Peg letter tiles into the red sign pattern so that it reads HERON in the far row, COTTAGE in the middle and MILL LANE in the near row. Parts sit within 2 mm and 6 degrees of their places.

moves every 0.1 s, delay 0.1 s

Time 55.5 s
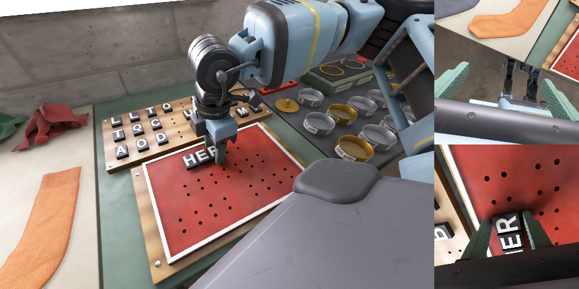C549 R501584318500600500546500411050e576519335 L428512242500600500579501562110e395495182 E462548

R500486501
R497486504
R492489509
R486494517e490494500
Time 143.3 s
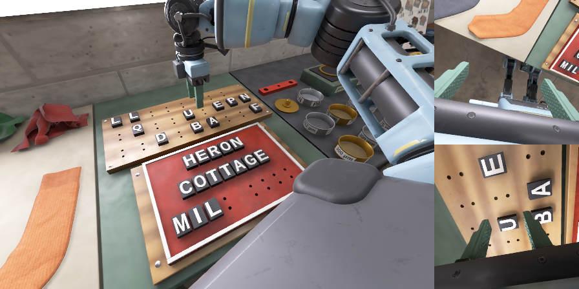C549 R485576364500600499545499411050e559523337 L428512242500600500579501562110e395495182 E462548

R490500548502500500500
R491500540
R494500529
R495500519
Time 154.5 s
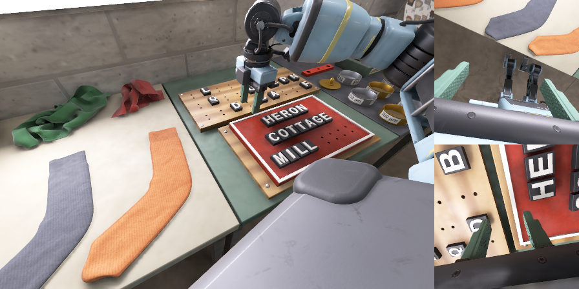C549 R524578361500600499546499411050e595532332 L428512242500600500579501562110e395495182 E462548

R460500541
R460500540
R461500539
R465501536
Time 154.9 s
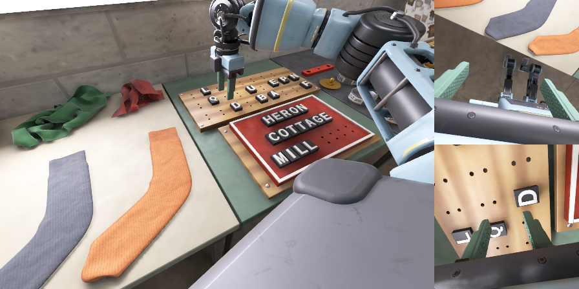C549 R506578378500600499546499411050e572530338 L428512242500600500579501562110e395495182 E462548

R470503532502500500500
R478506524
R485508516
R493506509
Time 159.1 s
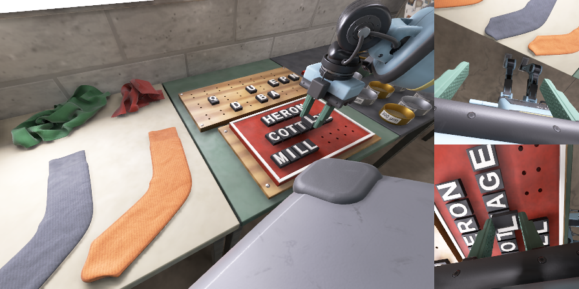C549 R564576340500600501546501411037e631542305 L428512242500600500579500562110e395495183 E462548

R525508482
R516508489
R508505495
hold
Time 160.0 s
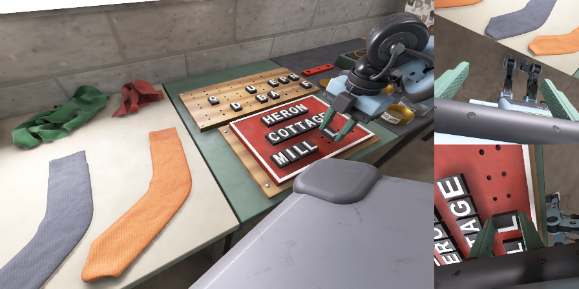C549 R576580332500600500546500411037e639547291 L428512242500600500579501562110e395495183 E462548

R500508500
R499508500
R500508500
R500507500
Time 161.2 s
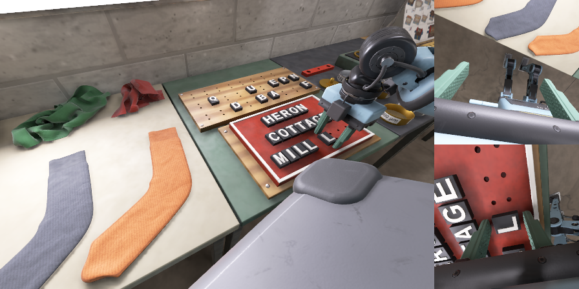C549 R576585331500600500546500411050e639547290 L428512242500600500579501562110e395495183 E462548

R499485501
R497484505
R495485510
R489489518
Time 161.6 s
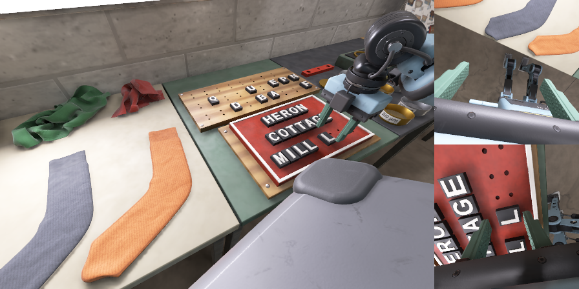C549 R575579332500600500546500411050e638546292 L428512242500600500579501562110e395495183 E462548

R484493527
R479497535
R477500540
R475501542
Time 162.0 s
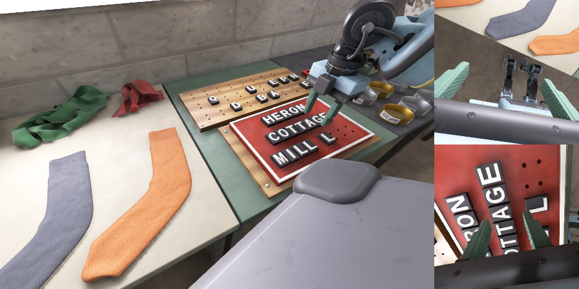C549 R569576343500600499546500411050e632542303 L428512242500600500579501562110e395495183 E462548

R475500543501500500500
R475500543
R476501542
R478501538e470491524 Le500500501
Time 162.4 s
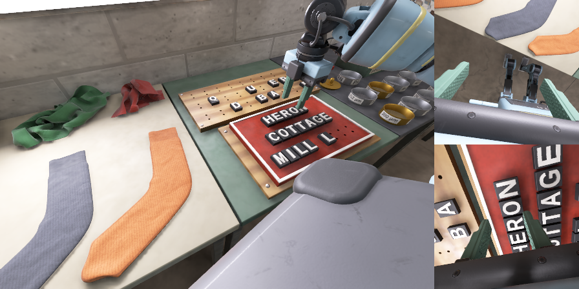C549 R557576363500600499546499411050e620538317 L428512242500600500579501562110e395495183 E462548

R482500533
R487499524
R492500515
R496500508
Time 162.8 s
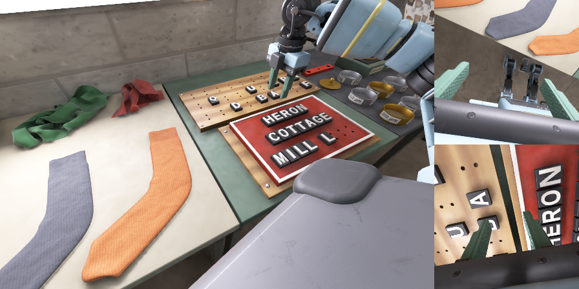C549 R550576375500600499546499411050e608535326 L428512242500600500579501562110e395495183 E462548

hold
R500500500
hold
hold
R500500500500500499500 B504495500
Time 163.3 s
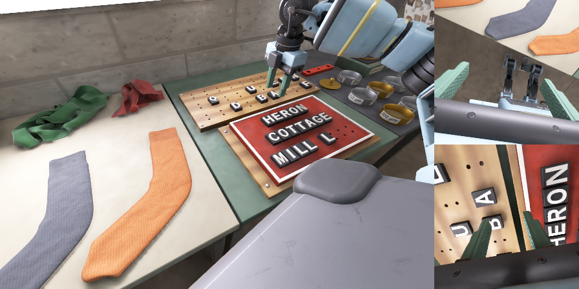C549 R548576377499600500546500411050e607535327 L428512242500600500579501562110e394495183 E462548

B509487500
R500502502500500500500 B513480500
B514478500
B511483500
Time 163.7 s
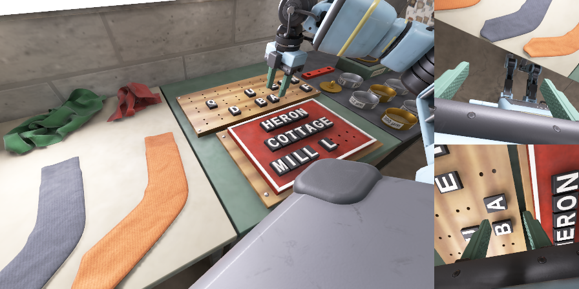C549 R548576377500600500546500411050e606535325 L428512242500600500579500562110e394495181 E462548

hold
hold
hold
hold
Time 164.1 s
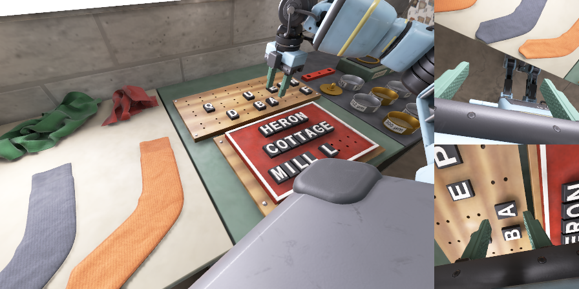C549 R548576377500600500546500411050e607535327 L428513242500600500579500562110e395495183 E462548

hold
hold
hold
R501510500
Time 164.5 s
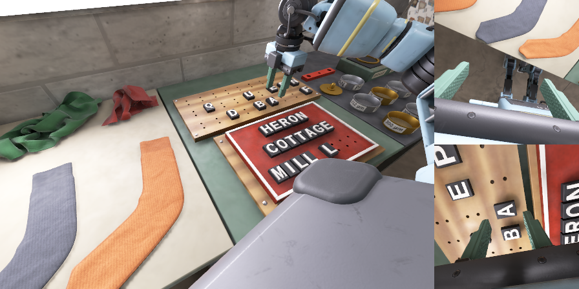C549 R548576377500600500546500411050e606535327 L428512242500600500579501562110e394495183 E462548

R501520502
R501521502
R501515501
R500511499
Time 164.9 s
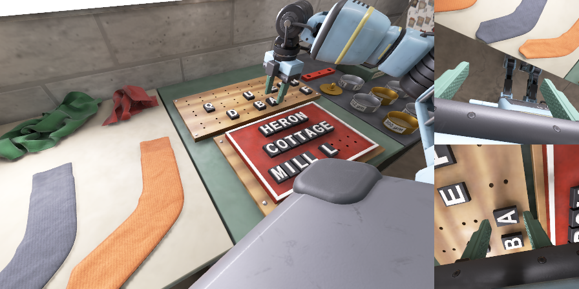C549 R549583377500600500546500411050e607537327 L428512242500600500579501562110e394495183 E462548

R500509499
R500506500
R500503501500500500460
R500502500500500500460
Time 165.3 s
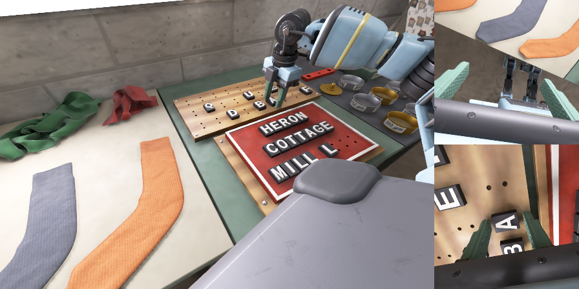C549 R549586377500600500546500411050e607538327 L428512242500600500579501562110e394495183 E462548

R500501500500500500460
R500501499500500500490
R500501500500500500490
R500500500500500500490
R500499500
R500492500
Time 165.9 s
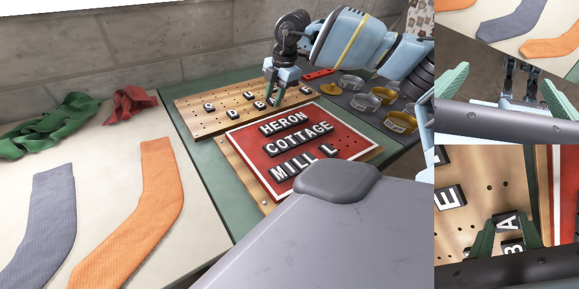C549 R549587377500600500546500411037e607538327 L428512242500600500579501562110e394495183 E462548

R500485499
R503481494
R507482488
R512484479
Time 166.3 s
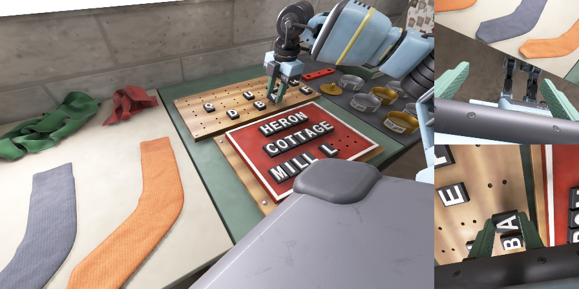C549 R549581376500600500546500411037e608537326 L428512242500600500579501562110e395495183 E462548

R517487470
R523492460
R527496454
R528499451
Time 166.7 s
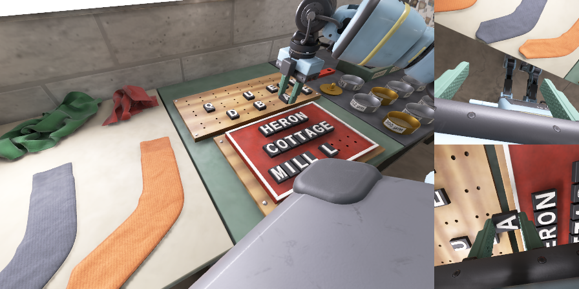C549 R557576364500600501546501411037e618538319 L428512242500600500579500562110e394495183 E462548

R528500451
R529500451e530513461 Le500500500
R528500451e527516459
R525503456e523513460
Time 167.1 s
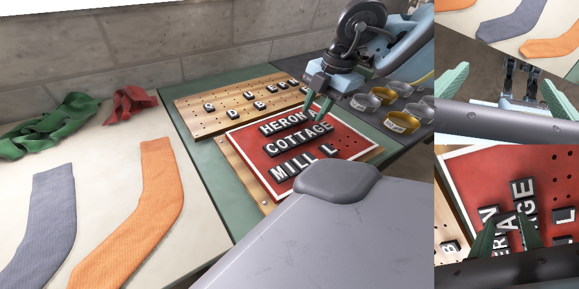C549 R567576346500600501546501411037e632542303 L428512242500600500579500562110e394495183 E462548

R521506463e520505462
R516507473e515498467 Le500500500
R511508482499500500500e510494475
R505506491e505496487
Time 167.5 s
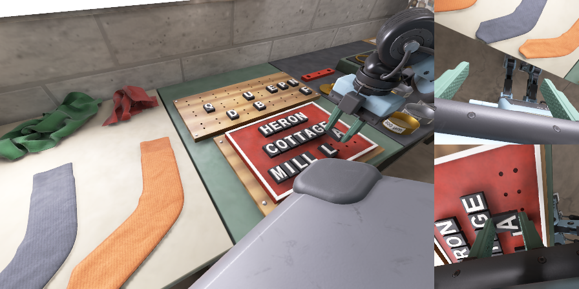C549 R578578329500600501546501411037e641545287 L428513242500600500579500562110e394496183 E462548

hold
hold
hold
R500504500
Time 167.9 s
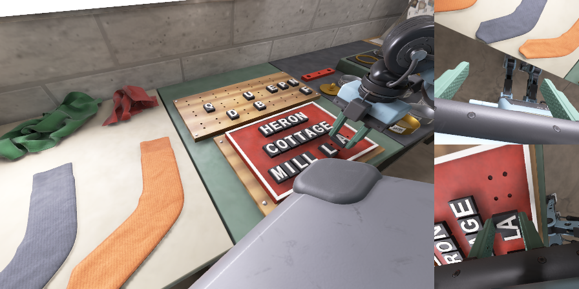C549 R580580325500600500546500411037e642544283 L428513242500600500579501562110e394495183 E462548

R500508499
R500509499
R500508500
R500508500
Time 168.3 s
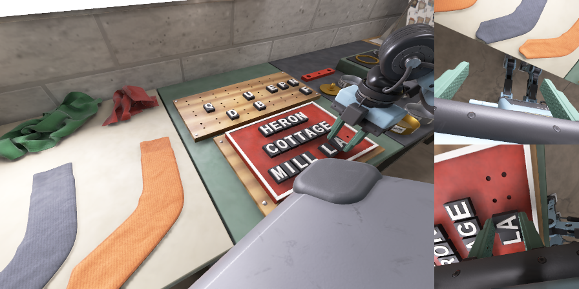C549 R580583325500600500546500411037e642544283 L428513242500600500579501562110e394495183 E462548

R501508500
R501505500
hold
hold
R501502500500499500513
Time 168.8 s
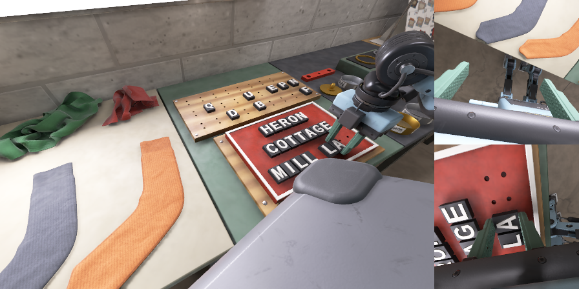C549 R580585325500600500546500411037e643544282 L428513242500600500579500562110e394495183 E462548

R501501500
R501500501500500500500
R501498501
R500492500
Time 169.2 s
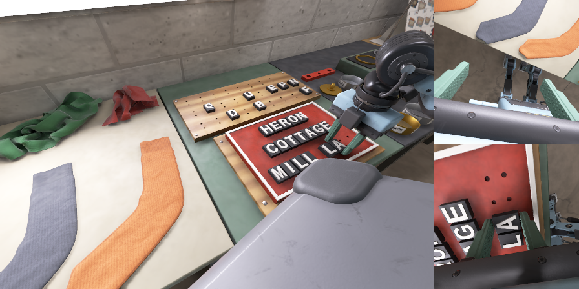C549 R580584325500600500546500411048e643544282 L428513242500600500579501562110e394495183 E462548

R499486501
R500486506e498493506
R500490513e496491510
R499495524e494495517
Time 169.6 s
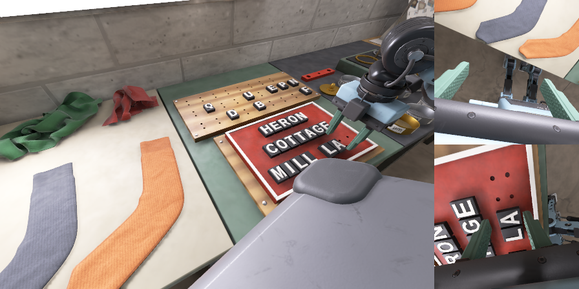C549 R580580327500600500546500411050e642543283 L428513242500600500579501562110e394496183 E462548

R498499536
R499500547
R499501553
R498500556
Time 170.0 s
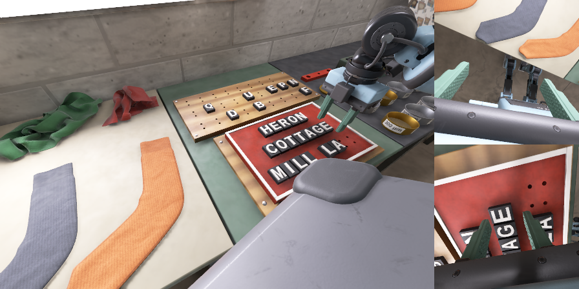C549 R579579344500600499546500411050e638541293 L428513242500600500579501562110e394496183 E462548

R498500557501500499500
R499500557
R499500557
R499500557
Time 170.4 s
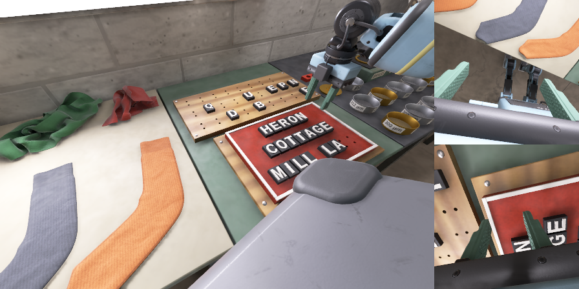C549 R578579368500600499546499411050e628539308 L428513242500600500579501562110e394496183 E462548

R498501556
R498500555
R499499553e460496531
R499500549e458495527
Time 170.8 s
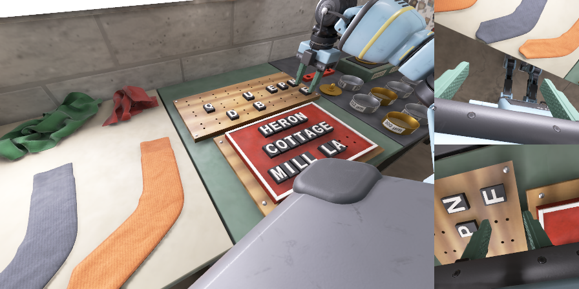C549 R577579391499600499546499411050e614540322 L428513242500600500579501562110e394496183 E462548

R499500544502501499500e456495525
R500504534e462496519
R500507523501500499500
R501506512
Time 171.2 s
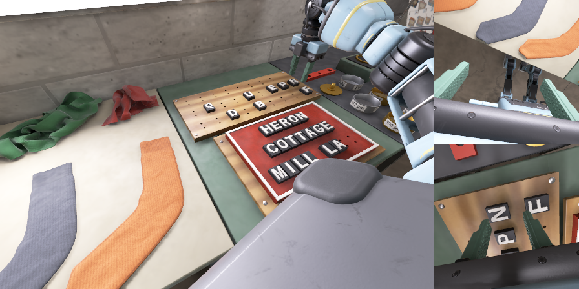C549 R576580408500600499545500411050e595537333 L428512242500600500579501562110e395495183 E462548

hold
hold
hold
R498507502
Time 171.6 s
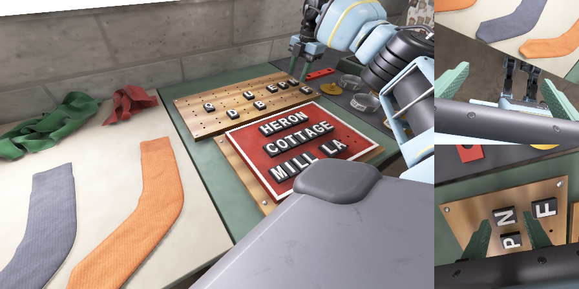C549 R576581410500600500546500411050e591537334 L428512242500600500579501562110e394495183 E462548

R497513502
R498513501
R500510500
R500506500
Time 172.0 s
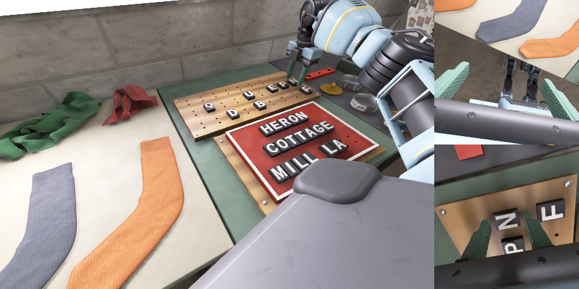C549 R575585410500600500545500411050e591539335 L428512242500600500579501562110e395495183 E462548

R500503500500500500460
R500502500500500500460
R500502500500500500460
R500501500500500500490
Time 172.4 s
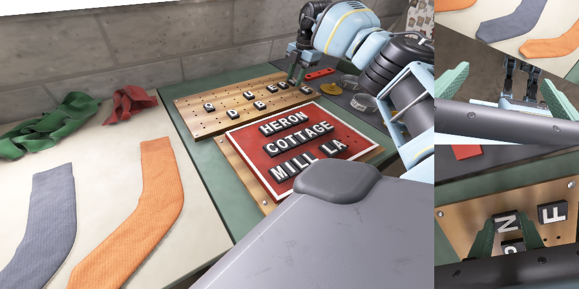C549 R575587410500600500545500411037e591539335 L428512242500600500579501562110e395495183 E462548

R500501500500500500490
R500500500500500500490
R500499500
R500492500
R500485499
R500482494
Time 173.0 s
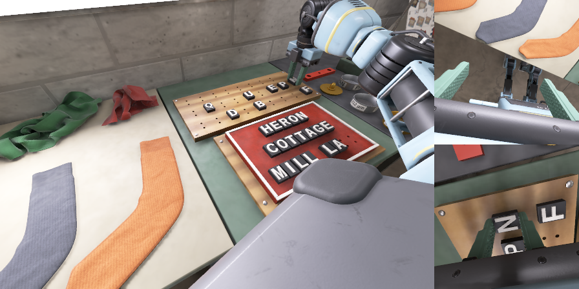C549 R575585410500600500545500411037e591539334 L428512242500600500579501562110e394495183 E462548

R501482488
R503484477
R504487466
R506493456
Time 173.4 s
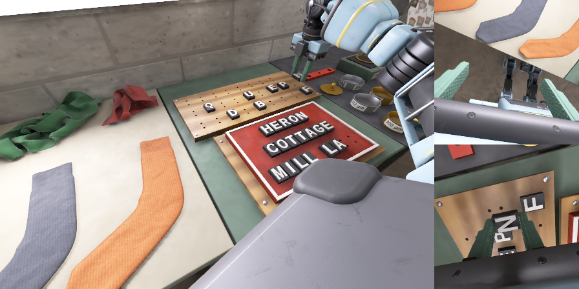C549 R576577403501600501546500411037e598537331 L428512242500600499579501562110e395495183 E462548

R506497450499500501500
R507499446
R507500445
R507501445
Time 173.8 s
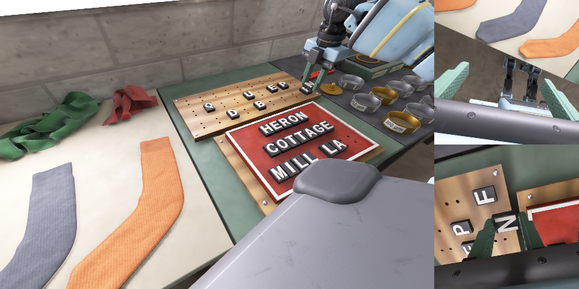C549 R579576381500600501546501411037e618539319 L428512242500600500579500562110e394495183 E462548

R506500445
R506500444
R507500444e526504463
R507500445499500501500e523507462
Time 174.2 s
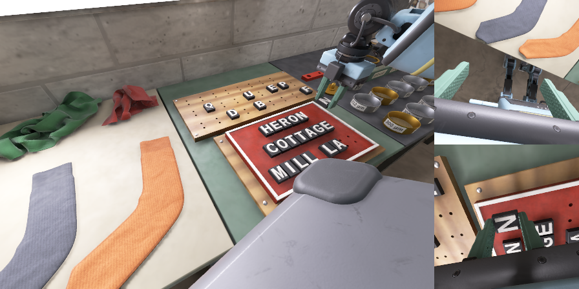C549 R582576361501600501546501411037e632539304 L428512242500600499579500562110e395495183 E462548

R506501446
R506503450e517499462
R506505457e514496464
R504507469
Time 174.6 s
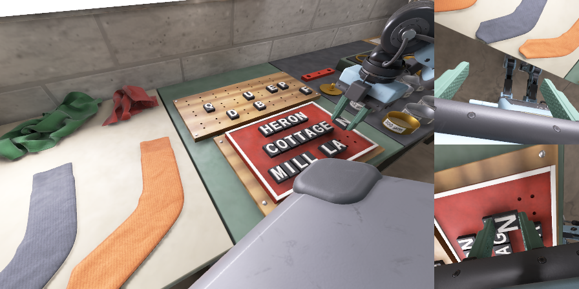C549 R586577336500600501546501411037e641541287 L428513242500600500579501562110e394495183 E462548

R503508479
R501506489
hold
hold
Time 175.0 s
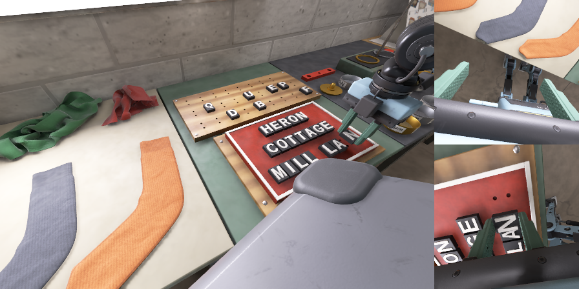C549 R587579328500600501546500411037e644540278 L428512242500600500579501562110e394495183 E462548

hold
R501503501500499500500
R501507501
R500509501
R500508500
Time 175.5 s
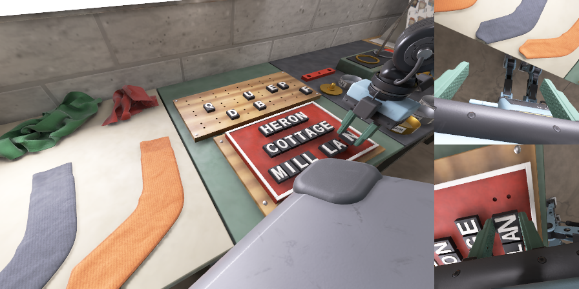C549 R587581329500600500546500411037e644540278 L428512242500600500579501562110e395495183 E462548

R500507499
R501508500
hold
hold
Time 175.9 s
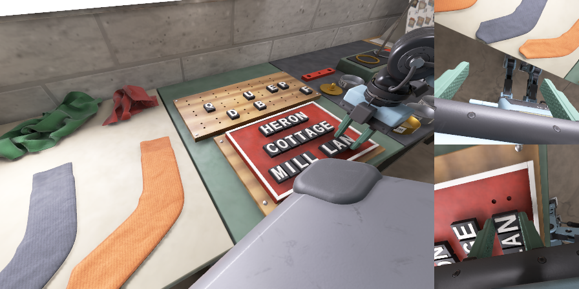C549 R587584329500600500546500411037e644540277 L428512242500600500579500562110e395495183 E462548

hold
R501501500500500500513
hold
R500499500
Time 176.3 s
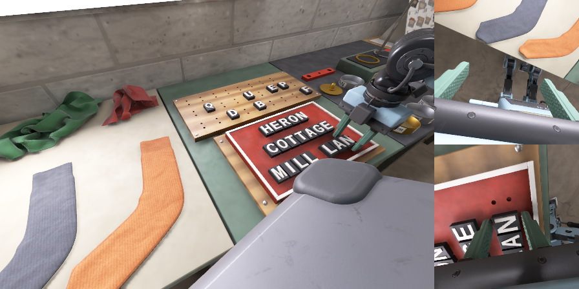C549 R587584329500600500546500411045e644540277 L428512242500600500579500562110e395495183 E462548

R500497500
R500491500
R499486501
R497486506
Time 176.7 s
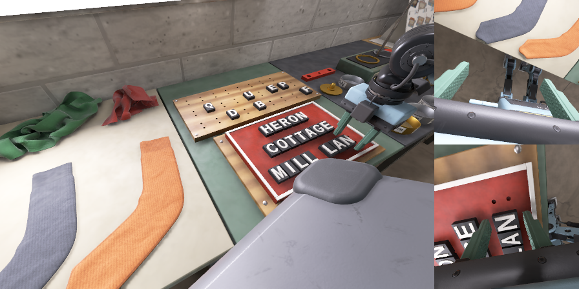C549 R587582329500600500546500411050e644540277 L428512242500600500579501562110e394495183 E462548

R495490511
R490495520e492502525
R486498529
R482500538
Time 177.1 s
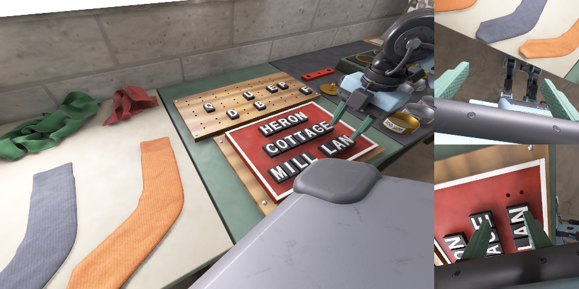C549 R584579333500600500546500411050e642540284 L428513242500600500579501562110e394495183 E462548

R479501544
R478500547
R478500547
R478501546
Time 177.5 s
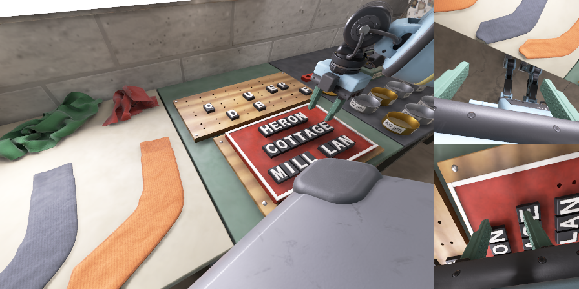C549 R576579351500600500546500411050e633539301 L428513242500600500579501562110e394496183 E462548

R478500546
R478500546
R478500547501500499500
R478500547
